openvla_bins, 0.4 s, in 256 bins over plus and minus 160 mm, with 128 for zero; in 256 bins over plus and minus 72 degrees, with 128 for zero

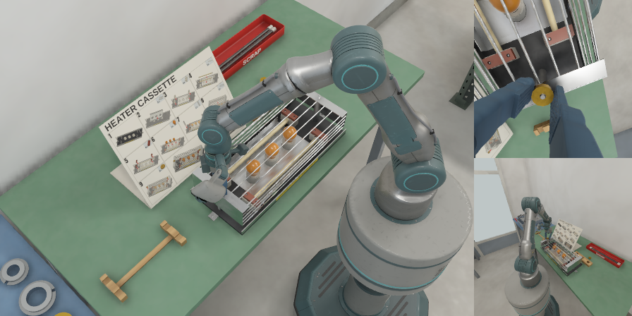R -45 89 1436, 3 67 74, 17 73 -66, 28. Base. Camera 1347, -2 -58 -82

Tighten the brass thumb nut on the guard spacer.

120 126 129 130 175 195 54 128 128 128
